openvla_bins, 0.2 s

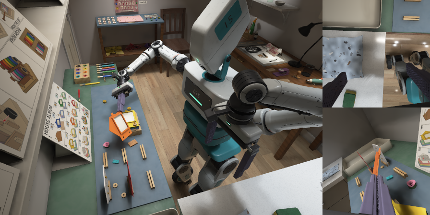R -226 16 1096, 3 82 -57, -81 36 46, 1. L 189 149 614, -3 76 65, -45 -59 67, 128. Base. Camera 912, 3 -76 -65

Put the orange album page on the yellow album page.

123 122 138 116 154 122 0 128 128 128 128 128 128 255 128 128 128
